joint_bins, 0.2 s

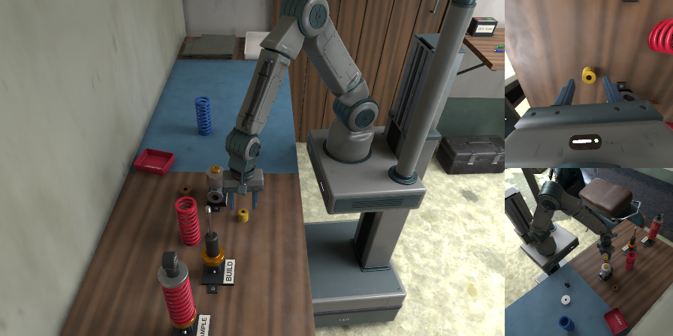R joints -12 29 23 119 -19 36 139, 434 224 863, 0 -1 -100, 100 -1 1, 54. Torso joints 483. Base. Camera 475 986 1662, -7 -75 -65, -100 9 0

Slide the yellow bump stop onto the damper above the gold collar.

124 134 123 129 124 121 131 125 128 128 128 128
